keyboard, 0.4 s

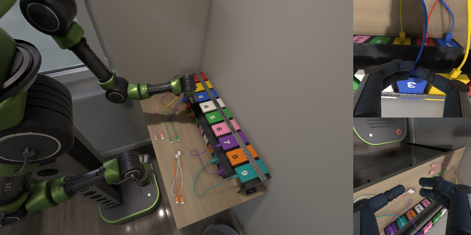R -122 789 274, 5 81 58, -28 -55 79, 25, tips 0 -22 129, 12 20 130, -12 20 131. L 111 780 684, 31 95 8, -27 1 96, 5, tips 0 14 129, 12 -4 130, -12 -11 130. Base. Camera 910, 1 82 58, 100 -1 0

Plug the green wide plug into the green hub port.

R> x1 L> d3 x5
